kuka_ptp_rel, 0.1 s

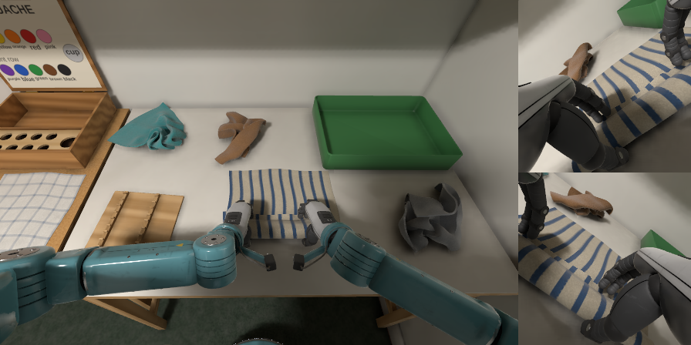R joints 17 35 -54 119 -9 -65 68, 415 -113 22, 17 16 -97, 99 1 17, 50, tips 15 15 124, 21 80 125, 4 81 125. L joints 43 26 -86 111 -8 -78 93, 414 28 22, 17 -15 -97, -98 -1 -17, 50, tips 15 -15 125, 21 -80 126, 4 -81 126. Torso joints 327. Base. Head 0 52. Camera 137 0 596, 62 0 -78, 0 -100 0

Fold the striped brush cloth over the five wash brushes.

R: GRIP(46.7)
R: SET_thumb({thumb_x 0.0, thumb_y 2.4, thumb_z 0.0})
R: SET_index({index_x 0.7, index_y -1.2, index_z 0.0})
L: GRIP(44.9)
L: SET_thumb({thumb_x 0.0, thumb_y -2.9, thumb_z -0.5})
L: SET_index({index_x 0.0, index_y 1.9, index_z -0.5})
L: SET_middle({middle_x 0.0, middle_y 1.1, middle_z -0.5})
